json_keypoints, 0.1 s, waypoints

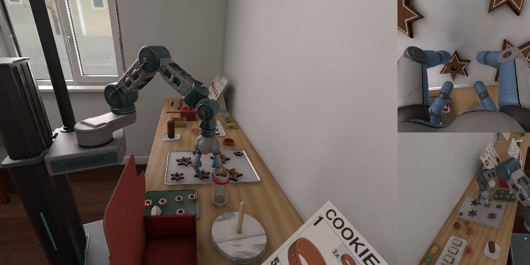R 487 -224 41, 0 0 -100, 37 -93 0, 68, tips 0 -44 157, 43 0 158, 0 43 158, -43 0 157. Base. Camera 190 -887 540, 33 85 -42, 94 -35 2
{"arm": {"points": [486.8, -224.1, 161.2, 470.9, -183.2, 41.1, 503.9, -265.0, 41.3], "thumb": [0.0, -44.3, 157.3], "index": [43.1, 0.0, 157.8], "middle": [0.0, 42.8, 157.6], "ring": [-43.5, 0.0, 157.3]}, "base": [0.0, 0.0, 0.000]}

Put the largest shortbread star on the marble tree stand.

{"arm": {"points": [488.4, -225.0, 161.0, 467.1, -172.1, 41.2, 510.5, -277.1, 40.9], "thumb": [0.0, -56.2, 157.1], "index": [56.2, 0.0, 157.5], "middle": [0.0, 56.7, 157.4], "ring": [-56.8, 0.0, 157.2]}}
